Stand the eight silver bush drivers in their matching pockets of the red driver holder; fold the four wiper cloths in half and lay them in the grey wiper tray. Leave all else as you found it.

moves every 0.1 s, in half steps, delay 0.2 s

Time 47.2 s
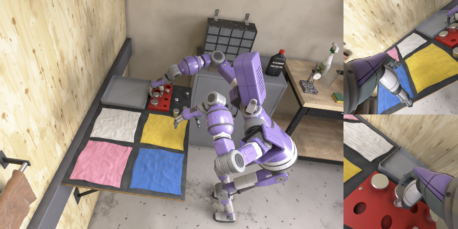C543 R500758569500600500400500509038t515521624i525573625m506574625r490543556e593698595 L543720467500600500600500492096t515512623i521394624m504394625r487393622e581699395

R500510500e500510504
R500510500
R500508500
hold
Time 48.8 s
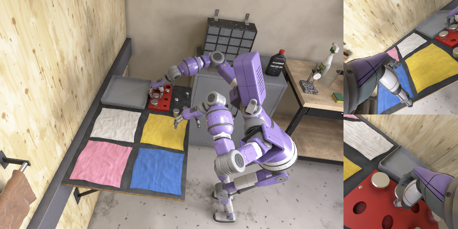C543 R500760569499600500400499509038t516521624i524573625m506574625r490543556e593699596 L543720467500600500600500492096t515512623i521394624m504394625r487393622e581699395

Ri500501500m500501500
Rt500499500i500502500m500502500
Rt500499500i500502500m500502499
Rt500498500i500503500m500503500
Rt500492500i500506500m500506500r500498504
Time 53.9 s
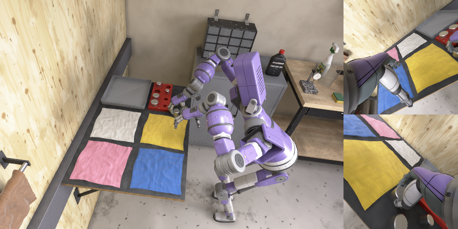C543 R534761535500600501402500482034t515522624i524570625m505571625r490541561e600692599 L543720467500600500600500492096t515512623i521394624m504394625r487393622e581699395

R500484500
R500474500r500501497
R500462500
R498452504
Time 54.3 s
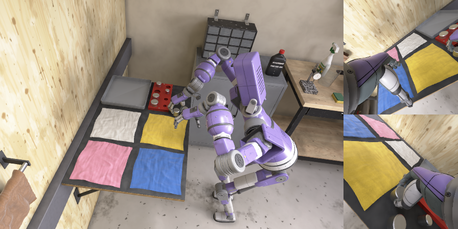C543 R534758535500600500402500482034t515522624i524570625m505571625r490542558e601691598 L543720467500600500600500492096t515512623i521394624m504394625r487393622e581699395

R493442512
R485448523500502500500
R478466535500504500500
R471488546500508500500
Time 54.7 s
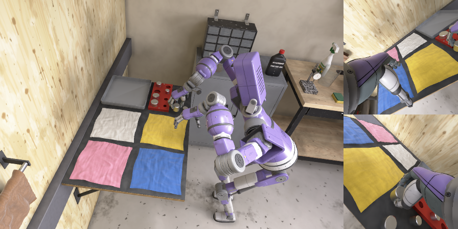C543 R532748537500600500402500482034t515522624i524570625m505571625r490542556e605688599 L543720467500600500600500492096t515512623i521394624m504394625r487393622e581699395

R465496558500510500500
R458500568500512500500e501522514
R454500575500512500500
R449500581500514500500
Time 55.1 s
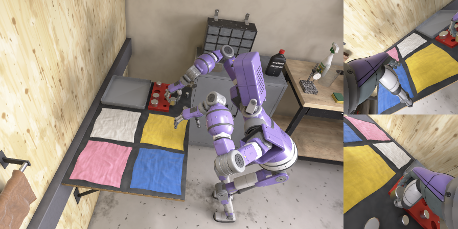C543 R525746549500600500401500489034t515522624i524570625m505571625r490542556e606691601 L543720467500600500600500492096t515512623i521394624m504394625r487393622e581699395

R447498585500514500500
R449500583500512500500
R451500579500512502500
R454500575500512502500
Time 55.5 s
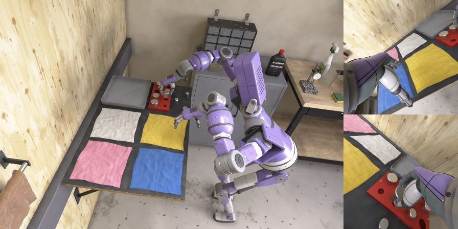C543 R514746566501600500400501498034t515522624i524570625m505571625r490542556e605694602 L543720467500600500600500492096t515512623i521394624m504394625r487393622e581699395

R458498568502510500500
R462502560502510500500
R469508550500508500500
R476516537
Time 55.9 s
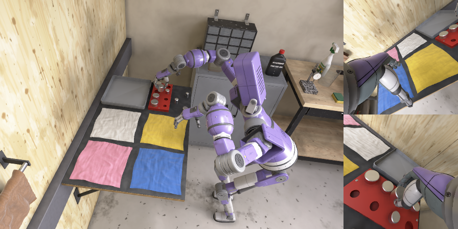C543 R505747581501600500400501506034t515522624i524570625m505571625r490542556e601696601 L543720467500600500600500492096t515512623i521394624m504394625r487393622e581699395

R485528521500502502500
R493534510
R500532504
R500518500
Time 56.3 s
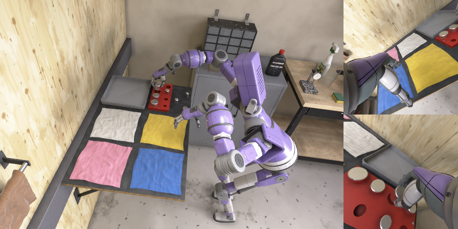C543 R501752586500600499400500508034t515522624i524570625m505571625r490542556e599699601 L543720467500600500600500492096t515512623i521394624m504394625r487393622e581699395

R500508500
hold
hold
hold
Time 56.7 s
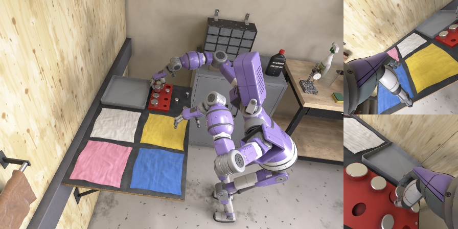C543 R501755586500600499400500508034t515522624i524570625m505571625r490542556e599700601 L543720467500600500600500492096t515512623i521394624m504394625r487393622e581699395

R500500498
R500504498502500500500
R500508498
R500508500
R500510500
R500508500
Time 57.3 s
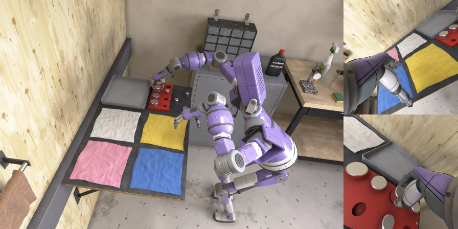C543 R501756586500600500400500508034t515522624i524570625m505571625r490542556e598700601 L543720467500600500600500492096t515512623i521394624m504394625r487393622e581699395

R500508500
R500508500
R500510500
R500508500
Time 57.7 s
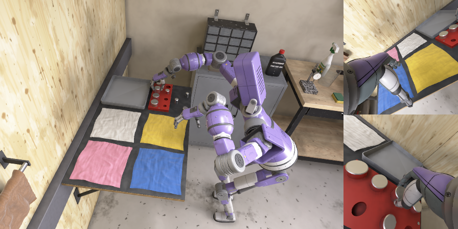C543 R501758586500600500400500508034t515522624i524570625m505571625r490542556e598701601 L543720467500600500600500492096t515512623i521394624m504394625r487393622e581699395

R500508500
R500510500
hold
R502506500
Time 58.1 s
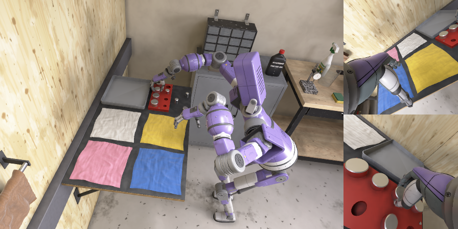C543 R501760586500600500400500508034t515522624i524570625m505571625r490542556e598702601 L543720467500600500600500492096t515512623i521394624m504394625r487393622e581699395

hold
R500500500
hold
hold
hold
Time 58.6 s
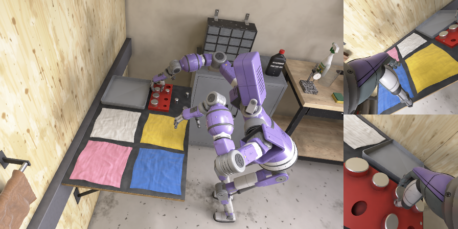C543 R501760586500600500400500508034t515522624i524570625m505571625r490542556e598702601 L543720467500600500600500492096t515512623i521394624m504394625r487393622e581699395

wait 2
Rt501527492r500501499
Rt500513497i499493498m500493498
Rt501500500i500501500m500500501r500499500
Rt500499500m500501500r500499501
Rt500499500i500502500m500502500
Rt500499500i500502500m500502499
Rt500497500i500503500m500503500
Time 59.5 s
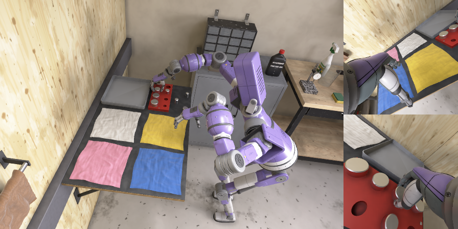C543 R501760586500600500400500508038t515519624i524572625m505573626r490542556e598701601 L543720467500600500600500492096t515512623i521394624m504394625r487393622e581699395

Rt500494500i500506500m500506500r500499504
Rt500495500m501505500r500499505
Rt500498500m501503500r500498506
Rr500499506
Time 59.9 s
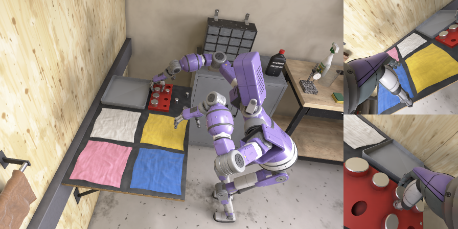C543 R501760586500600500400500508048t515515624i524578625m506578625r490541559e598702601 L543720467500600500600500492096t515512623i521394624m504394625r487393622e581699395

hold
hold
R502492500r500500501
R502482500
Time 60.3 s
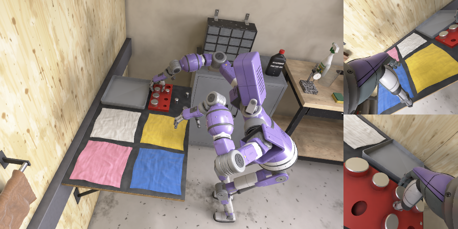C543 R501760586500600500400500508049t515515624i524579625m506579625r490540565e598702601 L543720467500600500600500492096t515512623i521394624m504394625r487393622e581699395

R500470500
R500464498t500503500i500498500m500497500
R511460489t501505500m500498500
R523462479t500502500m500498500
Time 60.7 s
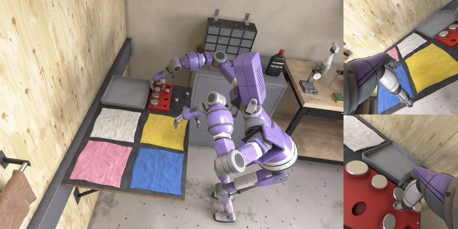C543 R501754586500600500400500508049t515515624i524579625m506579625r490540566e599700601 L543720467500600500600500492096t515512623i521394624m504394625r487393622e581699395

R534474470500496500500t500504500i499498500m500498500
R540490462500492498500t500499500i500499500m500499500
R549498455500490498500
R555500449500490500500
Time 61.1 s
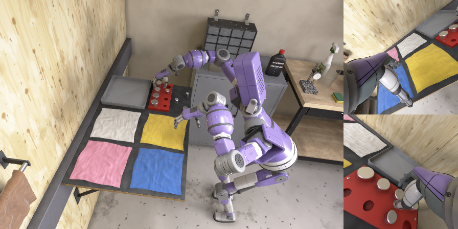C543 R508749580500600500400500506042t515519624i524576625m506576625r490540566e603696603 L543720467500600500600500492096t515512623i521394624m504394625r487393622e581699395

R561500443498490500500
R566502440498490498500
R568502438500488498500
R568500438500488500500
